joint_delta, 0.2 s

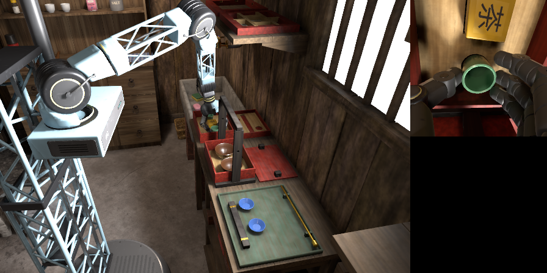R joints -31 71 27 89 111 -32 -93, 566 549 65, 17 3 -99, 96 24 17, 44, tips 0 -35 176, 30 30 178, 0 33 179, -30 30 178. Torso joints 739. Base. Camera 449 -827 937, 4 83 -56, 100 -5 -1

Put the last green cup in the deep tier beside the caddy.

R498506497497495504505485t500502499i500501500m500496499r500501500 B500500500
